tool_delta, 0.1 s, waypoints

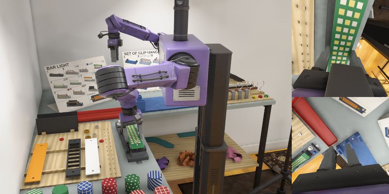R -183 409 1696, 0 100 1, 21 -1 98, 32. L -60 648 1193, 11 99 2, 96 -11 24, 55. Base. Camera 1540, 0 36 93, 100 1 0

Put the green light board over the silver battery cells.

R499500500500500499500 L500498518500501501490 B500500500
